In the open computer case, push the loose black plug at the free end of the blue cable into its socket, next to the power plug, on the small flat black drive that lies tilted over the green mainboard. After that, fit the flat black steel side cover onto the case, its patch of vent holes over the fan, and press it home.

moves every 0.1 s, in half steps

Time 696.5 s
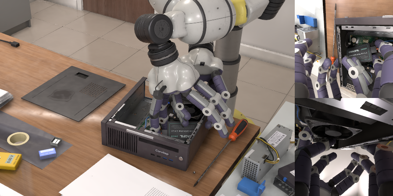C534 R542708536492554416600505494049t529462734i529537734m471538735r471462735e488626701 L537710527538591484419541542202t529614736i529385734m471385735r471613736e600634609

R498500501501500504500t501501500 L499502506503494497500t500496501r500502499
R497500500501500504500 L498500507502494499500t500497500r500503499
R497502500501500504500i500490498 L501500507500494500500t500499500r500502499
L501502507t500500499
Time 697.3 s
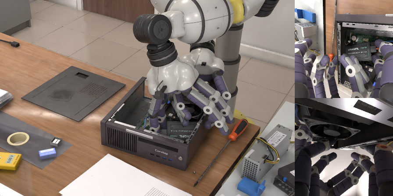C534 R542708536491554416600507494047t530463734i529535734m471538735r471462735e490626701 L537710529539591488417540537202t529614735i529385734m471385735r471615735e597633611

Rt499500500i500494499 L504502499t500501500
R494500499 L504502499t500501500
Ri500495499 L504502502500500497500
Ri500495499
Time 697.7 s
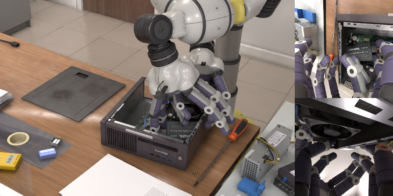C534 R542708536491554416600507494047t529463734i529535734m471538735r471462735e489625701 L537710529539591488416540537202t530617735i529385734m471385735r471615735e598633611

Ri500496499 L503502500t500499500
hold
Ri500497499
hold
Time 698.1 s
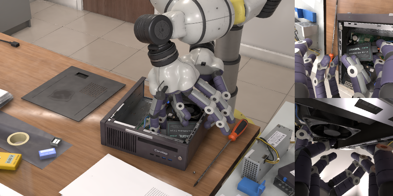C534 R542708536491554416600507494048t529463734i529536734m471538735r471462735e489625701 L537710529539591488416540537202t530617734i529385734m471385735r471615735e598633611

Ri500497499
Ri500497499 Lt499497501
Ri500498499 L498502501
Ri500498500 L496502501500500500500
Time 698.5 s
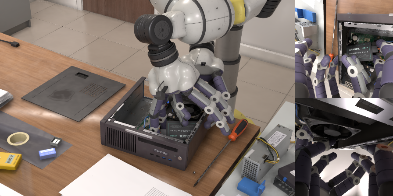C534 R542708536491554416600508494048t529463734i529536734m471538735r471462735e489625701 L537710529539591488416540537202t530617734i529385734m471385735r471615735e598633611

Ri500498500 L496502501t499497501
Ri500498500 L497502503501500502500
R500500500i500498500 L495502504
L496502501t500499500
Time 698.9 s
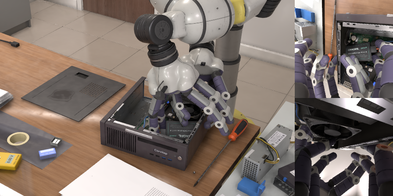C534 R541708536491554416600508494049t529463734i529537734m471538735r471462735e489625701 L536711529537592489416539537202t529614735i529385734m471385735r471615735e598633611

Rt501500500i500499500 L497502503
L498500504
L501500504t501501500
L501500504t501502500
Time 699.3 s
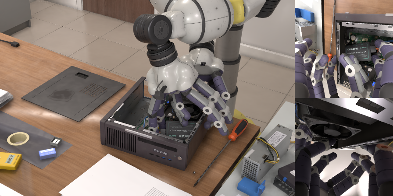C534 R542708536491554416600508494049t530463734i529537735m471538735r471462735e489625701 L536711530538592489416539537202t529613735i529385734m471385735r471615735e598633611

Lt500502499
L501502502
Ri500500499 Lt499503499
hold
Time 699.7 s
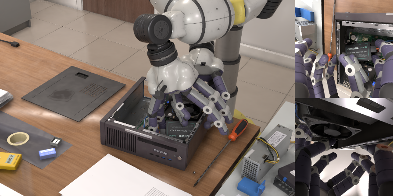C534 R541708536491554416600508494049t530463734i529537734m471538735r471462735e489625701 L536711530538592489416539537202t530614735i529385734m471385735r471615735e599634610

Rt499499501
Ri500500501
Lt500502499
R500502500i500501501
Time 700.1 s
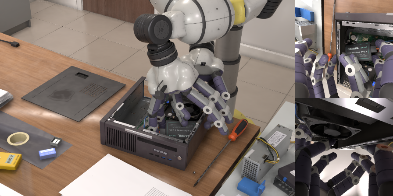C534 R541708536491554416600508494050t529461735i529537735m471538735r471462735e489625701 L536711530538592489416539537202t529615735i529385734m471385735r471615735e599634610

Rt501501499 L498502501t500502499
R500504500
L497502500501500502500t500503499
hold
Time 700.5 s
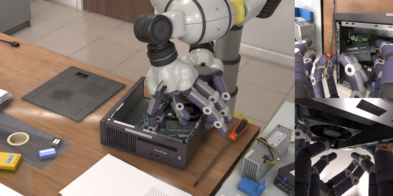C534 R542708536491554416600508494050t530462734i529538735m471538735r471462735e489626701 L536711530537592489415538537202t530616734i529385734m471385735r471615735e598634611

hold
hold
Rt500502500i500495499m500496499r500505499 Lt500501500
R502500499t500508498i500487496m500488497r500513496
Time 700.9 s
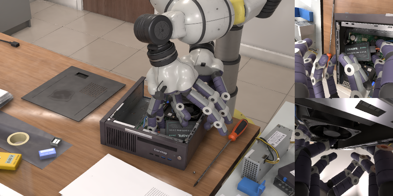C534 R542709536491554416600508494047t530463734i529536734m471536734r471464734e489626701 L536711530537592489415538537202t530617734i529385734m471385735r471615735e598634611

Rt500515496i500478493m500478494r500523493 Lt499500500
Rt500499501i500502501m500503501r500497501 Lt499500500
R497500500
Rt500490503i500508502 Lt500499501
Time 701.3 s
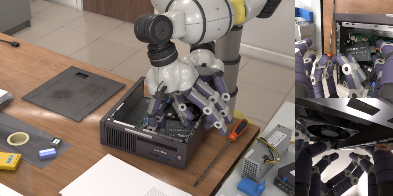C534 R542709536491554416600508494044t530465735i529535735m471533734r471467734e490626701 L536711530537592489415538537202t529617734i529385734m471385735r471615735e598634611

Rt500494501i500504500
Ri500501500
Ri500499500
R500500500t499500500 Lt500499500
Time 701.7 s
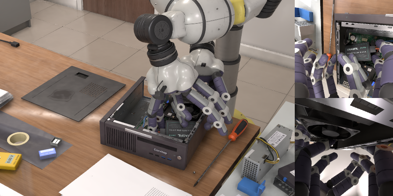C534 R542709536491554416600508494050t530461735i529536735m471536734r471464735e490626701 L535711530537592489415538537202t529616735i529385734m471385735r471615735e598634611

Rt499501500
Rt500502500
hold
Rt500502499
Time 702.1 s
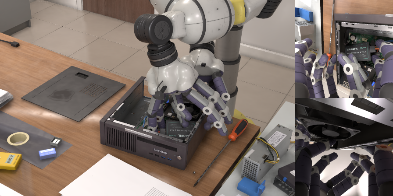C534 R542709536491554416600508494048t529463735i529536735m471536734r471464735e490626701 L536711530537592489415538537202t529616735i529385734m471385735r471615735e598634610

R500498500500502500500
R500492500499504498500
R501488502499504498500t500501500
R501488502499504498500
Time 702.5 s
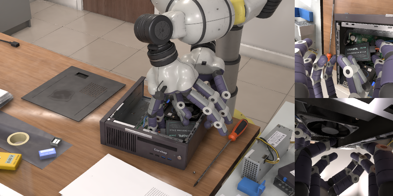C534 R542707536489553416599507492046t529464734i529536735m471536734r471464735e490626701 L536711530537592490415538537202t529616735i529385734m471385735r471615735e598634610

R501490502497506500500e507492496
R501496504497508500500
R504498507497510500500
R504498507497512500500
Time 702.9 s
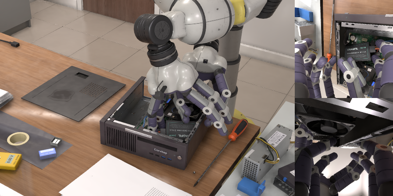C534 R542706537484552416599506485046t529465734i529536735m471536734r471464735e491625700 L535711530537592490415538537202t529616735i529385734m471385735r471615735e598634610

R505500506497512500500
R505500506497510500500
R502502506497508500500
R500504503
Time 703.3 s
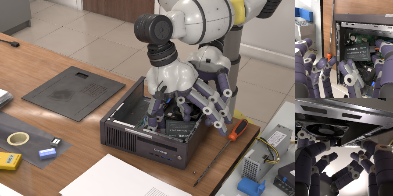C534 R542706538479550416598505478046t529465734i529536735m471536734r471464735e494627699 L536711530537592490415538537202t529616735i529385734m471385735r471615735e598634611

R499506498
R499506498
R500508500
R500508500t501499500
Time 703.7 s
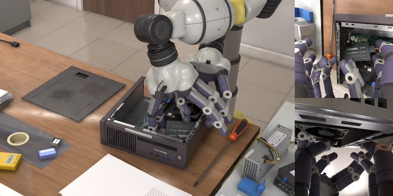C534 R542707538479550416597505478046t529465734i529536735m471536734r471464735e494628699 L536711530537592489415538537202t529616735i529385734m471385735r471615735e598634610

R500506500
hold
hold
hold
hold
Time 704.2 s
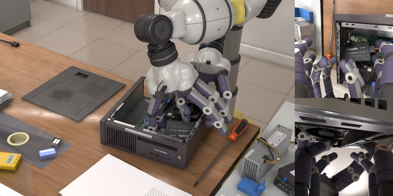C534 R542707538478550416597506478046t529465734i529536735m471536734r471464735e494628699 L536711530537592489415538537202t529615735i529385734m471385735r471615735e598634610

Lt500500499
Rt501499501
hold
R500504497
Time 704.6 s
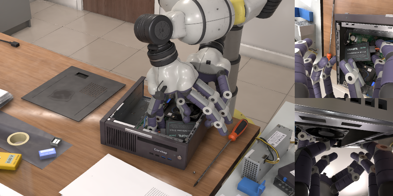C534 R542707538478550416597506478046t530465735i529536735m471536734r471464735e494628699 L536711530537592489415538537202t530615734i529385734m471385735r471615735e598634611

R499504496
Lt500500501
Re495512504
R500502497t500499500e494520505
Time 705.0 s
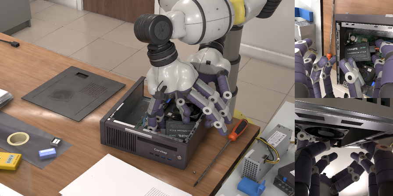C534 R542707538478550416597506478046t530464735i529536735m471536734r471464735e495629699 L536711530537592489415538537202t530615735i529385734m471385735r471615735e598633611

Re494526505
R500506497
Lt500501500
hold
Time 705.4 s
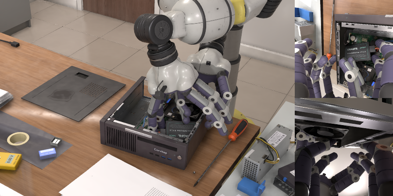C534 R542707537478550416597506478047t530464735i529536735m471536734r471464735e494632700 L536711530536593489415538537202t530615735i529385734m471385735r471615735e598633610

hold
hold
R499502498
hold
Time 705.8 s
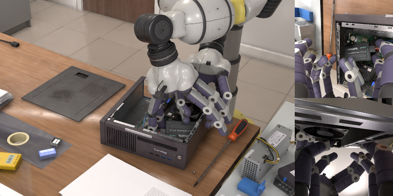C534 R542707537478550416597506478047t530464735i529536735m471536734r471464735e494632700 L536711530536593489415538537202t530615735i529385734m471385735r471615735e599633610

hold
Rt499500500 Lt500501499
Rt499501500 L503502500
hold
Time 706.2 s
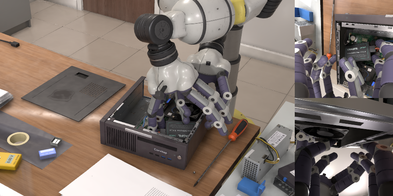C534 R542707537479550416597505478047t529464735i529536735m471536734r471464735e494632700 L536711530536593489415538537202t530616734i529385734m471385735r471615735e599634610

L504502499500500497500t499500500
Rt501500500 L506500501
hold
L506502501
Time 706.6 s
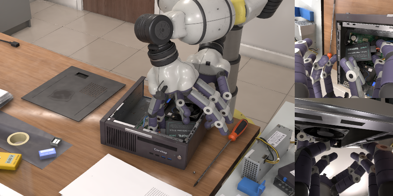C534 R542707537479550416597505478046t529465735i529536735m471536734r471464735e494632700 L536711530537592489415538537202t529617734i529385734m471385735r471615735e599634610

Rt500503499i500495499m500496499r500504499 L506502501500502497500t500498501
R498502501t500512496i500482494m500483495r500518495
Rt500522492i500467488m500468488r500532488 L504502499t500497501
Rt500526490i500462484m500464485r500536485 L506504501499500496500t499496501
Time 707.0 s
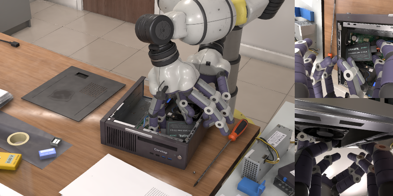C534 R543707537479550416598505479025t529477730i529527733m471518729r471482729e494632700 L537711530537592489415538537202t530618734i529385734m471385735r471615735e600634609

R494500502t500490504i500505502m500514505r500486505 L507504499
Rt500479508i500512504m500522509 L506504501t499493503
Rt501475509i500514504 Lt500492503
Rt501487504i500509502 L506504501t500492503
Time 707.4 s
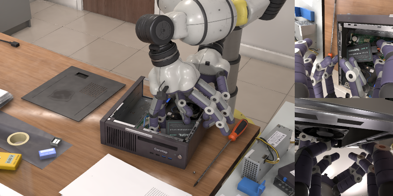C534 R541707537479550416597505478043t529465735i529533735m471530734r471470734e494632700 L537711530537592489415539537202t529618734i529385734m471385735r471615735e601635609

Ri500502500 Lt500493503
R500502500i500498500 L507504499t500492503
Rt500499500i500496499
R499502498t500501499
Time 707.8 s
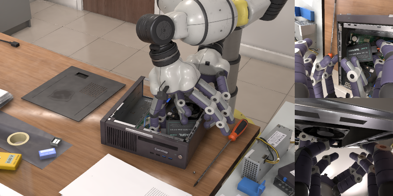C534 R542707537479550416598505478049t530460737i529535735m471532734r471469734e494632700 L537711530537592489415538537202t530618734i529385734m471385735r471615735e602635608

Rt500503499 Lt499491503
Rt500503499 L506504501498500494500
Rt500504500
R498500501t500504499 L507504499499500493500
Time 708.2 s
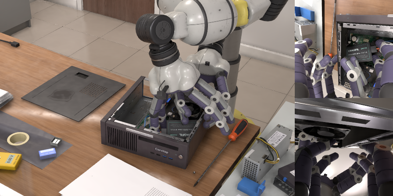C534 R541707537479550416597505478044t529464736i529533735m471532734r471469734e494632700 L537711530537592489415539537202t529616735i529385734m471385735r471615735e602635608

Rt500504499
R497502500t500504499i500498500 L507504499498500491500
hold
R497500500 L507504499t499491503
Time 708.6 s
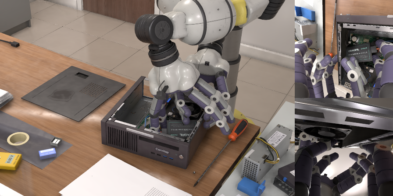C534 R541707537479550416598505479042t529467735i529535735m471532734r471469734e493632700 L537711530538592489416540536202t529616735i529385734m471385735r471615735e600634609

Ri500496499
R497502500
Ri500495498 L507506499498500491500
Rt500501499i500494498
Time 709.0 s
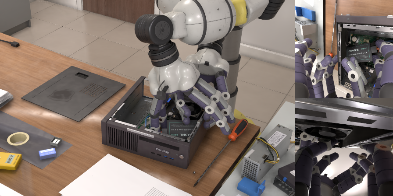C534 R541707537479550416598505479041t529468735i529535735m471532734r471469734e493632700 L538711530539591488416540536202t529616735i529385734m471385735r471615735e600634610

Lt500491502
Ri500493498
Ri500492498
Rt501500500
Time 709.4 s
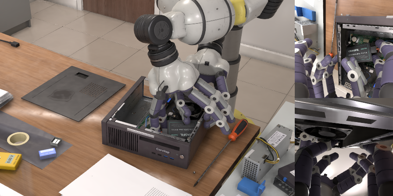C534 R541707537479550416598505479041t529469734i529535735m471532734r471469734e493632700 L538711530539591488416541536202t529615734i529385734m471385735r471615735e599634610

Ri500491498 Lr500501500
Lt500493503
Ri500491498 L507506499
Ri500490498
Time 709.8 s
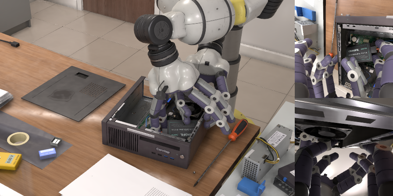C534 R541707538479550416598505479041t530468734i529535735m471532734r471469734e493632700 L538711530539591488416541536202t530615735i529385734m471385735r471615735e599634610

hold
Ri500490498
Rt500500501i500489498 L507506499
Lt499494502
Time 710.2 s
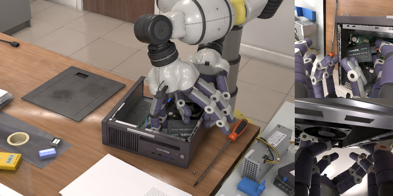C534 R542707538479550416598505479041t530468735i529534735m471532734r471469734e493632700 L538711530539591488416541536202t530615735i529385734m471385735r471615735e599634610

L508504501
R492500499i500489497
Rt500500499 L508504501
L507502502
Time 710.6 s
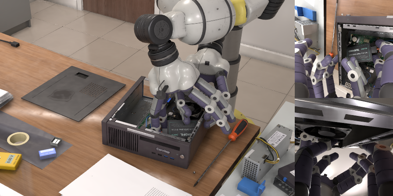C534 R542707538479550416598505479041t530468735i529534735m471532734r471469734e493632700 L538710530539591488416541536202t530616735i529385734m471385735r471616735e600634609

Ri500488496
L508502501
hold
Rt500501500i500488497
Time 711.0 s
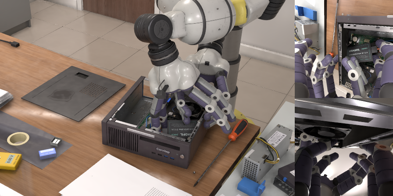C534 R542707538479550416598505479041t530467734i529533735m471532734r471469734e493632700 L538710530540591488416541536202t530616734i529385734m471385735r471616735e601635609

L506504501
hold
Ri500487496
hold
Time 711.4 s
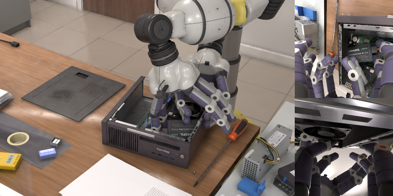C534 R542707538479550416598505479040t529467734i529533735m471532734r471469734e493632700 L538710530540591488416541536202t530616734i529385734m471385735r471616735e600634609

hold
L508502501
hold
L510502502
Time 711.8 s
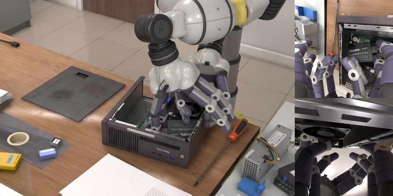C534 R542708538479550416598505479040t529468734i529533734m471532734r471469734e493632700 L538710530540591488416541536202t530617734i529385734m471385735r471616735e601635609

R490500498
L508502501499502493500
Ri500487496 L510502499t499491503
Ri500487497
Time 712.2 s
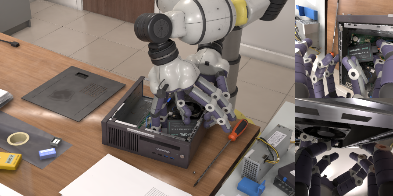C534 R542708538479550416598505479039t529468734i529533734m471532734r471469734e493632700 L538710530540591487417542536202t530618734i529385734m471385735r471616735e602635608

hold
Lt498489503
hold
hold
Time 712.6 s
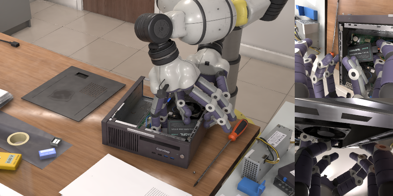C534 R542708538479550416598505479039t529468734i529533734m471532734r471469734e493632700 L539710530540591487416542536202t530618734i529385734m471385735r471616735e602635608

Lt498489504
Lt498488504
hold
Lt498487504
